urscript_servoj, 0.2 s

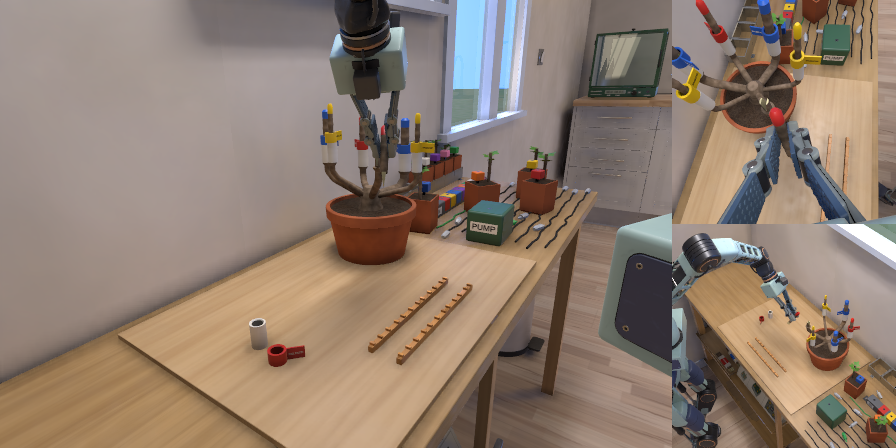R joints 22 38 55 114 100 -63 117, 554 55 265, 41 -39 -82, -63 -77 4, 12. Torso joints 424. Camera -50 416 376, 86 -38 -33, -42 -91 -4
servoj([0.3805, 0.6638, 0.9675, 1.9889, 1.7417, -1.0959, 2.0396])
rq_move(232)
set_torso([0.424])

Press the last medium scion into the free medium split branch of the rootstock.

servoj([0.2737, 0.6762, 0.9030, 1.9363, 1.7125, -1.2147, 2.1681])
rq_move(255)
